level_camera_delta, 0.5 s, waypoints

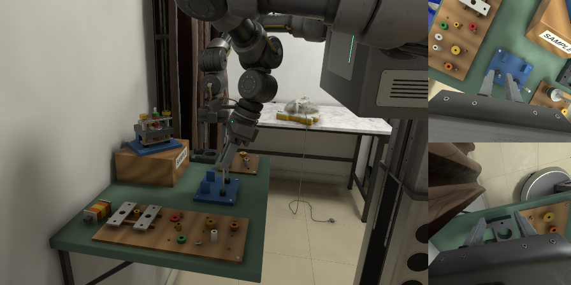R 5 384 1064, 0 100 0, 98 0 -20, 62. L 33 323 731, -35 94 -2, -5 0 100, 24. Base. Camera 435, 1 35 94, 100 -2 0

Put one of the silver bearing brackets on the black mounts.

R500500500 L446483473501467491518 B500500500
